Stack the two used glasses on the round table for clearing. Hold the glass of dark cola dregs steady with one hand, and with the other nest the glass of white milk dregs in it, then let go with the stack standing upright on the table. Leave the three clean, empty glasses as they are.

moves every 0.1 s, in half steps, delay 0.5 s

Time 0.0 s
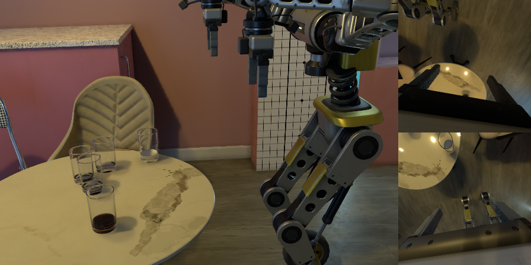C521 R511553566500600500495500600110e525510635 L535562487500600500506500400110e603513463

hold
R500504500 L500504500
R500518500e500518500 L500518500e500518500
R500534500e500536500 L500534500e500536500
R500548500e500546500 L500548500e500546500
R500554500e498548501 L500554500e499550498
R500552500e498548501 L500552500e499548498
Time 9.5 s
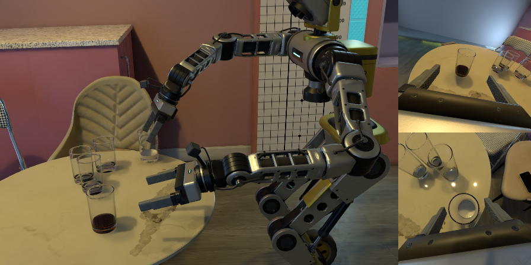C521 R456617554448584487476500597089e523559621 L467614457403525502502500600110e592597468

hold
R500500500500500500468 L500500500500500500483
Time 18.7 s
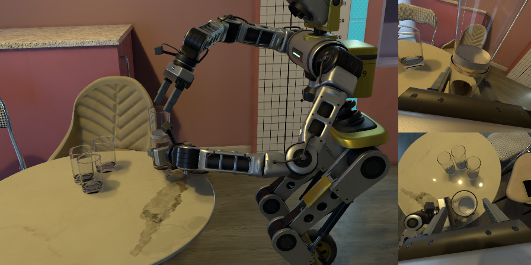C521 R473586541450584479461500592082e526543620 L468624544456525586589500546060e564613493

R513462506 L477468439501482502500
R507480503 L469482420501474502500
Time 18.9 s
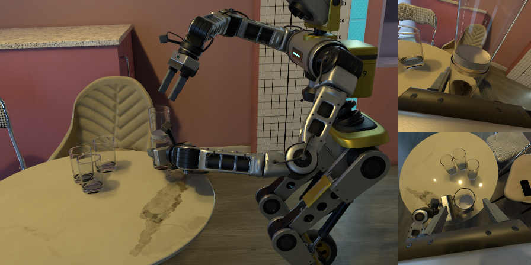C521 R477576543450584479461500592082e527535623 L468624544456526586589500546060e564613493

L466492412500468500500
L465496406500464500500
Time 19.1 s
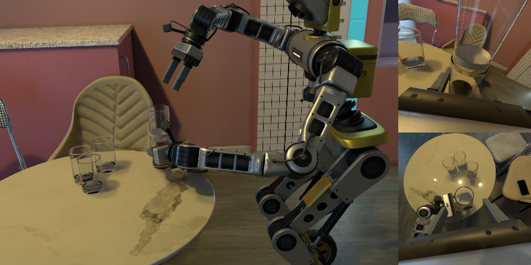C521 R480570544450584479462500592082e528532624 L467621542455526585588500547060e564612492

L464498404500462500500
L464498404500460500500
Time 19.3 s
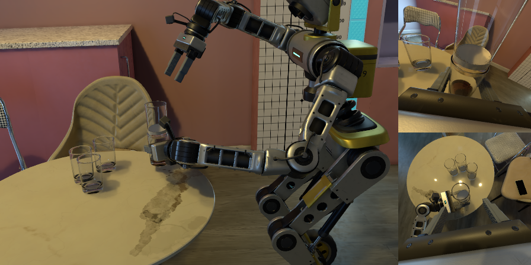C521 R481566545450584479461500592082e529530625 L465617535450526582585500552060e564610490

L465498406501460502500
L465498403501458502500
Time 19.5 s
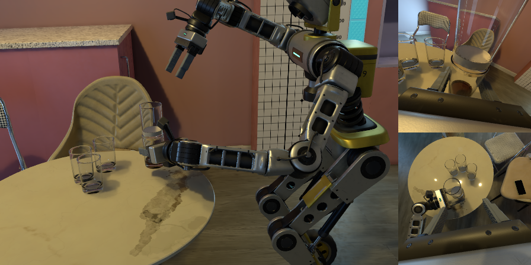C521 R481565545450584479462500592082e529529625 L461616526441526576579500561060e566609488

L467498402500458500500
L467496402500458500500
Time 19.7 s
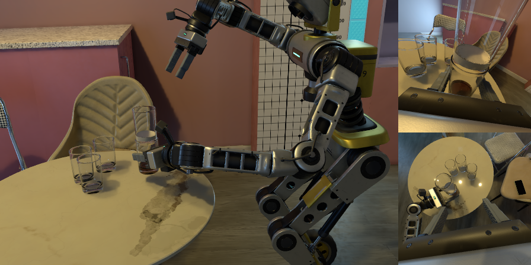C521 R481565545450584479462500592082e529529625 L457616516431526567570500572060e567609486

L468496404498460501500e493484490
L470498407498462501500e487482492
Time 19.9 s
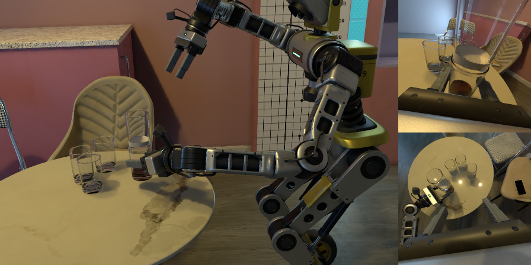C521 R481565545450584479462500592082e529529625 L454616506421526556558500581060e568608485

L471496412500466500500e481482496
L474498419500470500500e477484501
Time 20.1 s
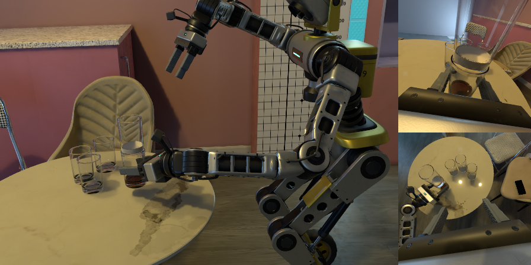C521 R481565545450584479462500592082e529529625 L450616495414526544545500589060e569608484

L476500427498476501500
L481506438498480501500
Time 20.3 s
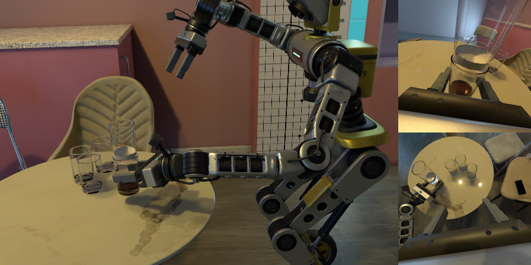C521 R481565545450584479462500592082e529529625 L447616485408526530531500595060e568606483

L483512449500484500500
L489520464500490500500
